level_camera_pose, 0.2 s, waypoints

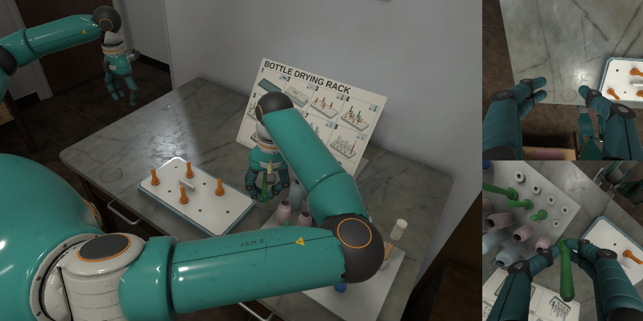R 66 590 558, -1 100 0, -100 -1 -1, 7, tips 0 -12 145, 12 12 146, -12 13 147. L -350 545 915, -1 100 1, 81 1 -59, 49, tips 0 33 145, 12 -33 146, -12 -33 147. Base. Camera 1508, 1 66 75, 100 -1 0
R517647390499600500400499499007t500500500i500500500m500500500 L412636479499600501581501441049t500500500i500500500m500500500 B500500500

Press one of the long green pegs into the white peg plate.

R507647398498600500400498499000t500508497i500495498m500492497
